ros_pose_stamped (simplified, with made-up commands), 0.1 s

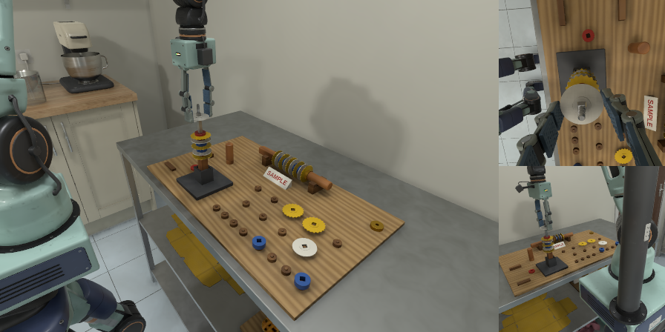R 445 121 249, -1 1 -100, 98 19 -1, 55. Base. Camera 92 -548 510, 54 68 -50, 79 -62 1
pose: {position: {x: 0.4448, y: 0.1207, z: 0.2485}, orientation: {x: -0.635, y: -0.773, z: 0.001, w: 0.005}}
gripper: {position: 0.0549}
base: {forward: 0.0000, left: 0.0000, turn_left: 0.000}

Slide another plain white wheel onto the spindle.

pose: {position: {x: 0.4444, y: 0.1201, z: 0.2232}, orientation: {x: -0.635, y: -0.773, z: 0.000, w: 0.004}}
gripper: {position: 0.0473}
base: {forward: -0.0001, left: 0.0000, turn_left: 0.000}
